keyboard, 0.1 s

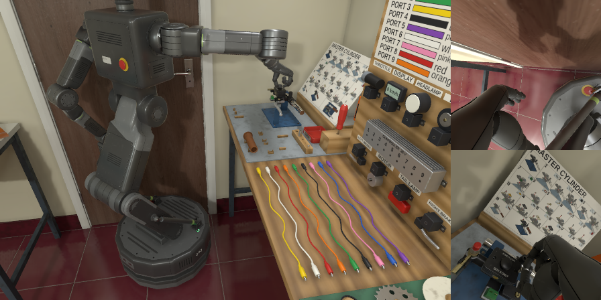R 277 507 1352, 8 100 1, 98 -8 15, 0, tips 18 36 106, 19 54 108, 7 45 64, -10 42 58, -22 41 52. L -603 953 1265, 38 83 -41, 71 -54 -45, 96, tips 15 12 123, 21 -106 124, 4 -106 125, -13 -107 122, -28 -104 102. Base. Camera 1484, 0 54 84, 100 0 0

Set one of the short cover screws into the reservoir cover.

-
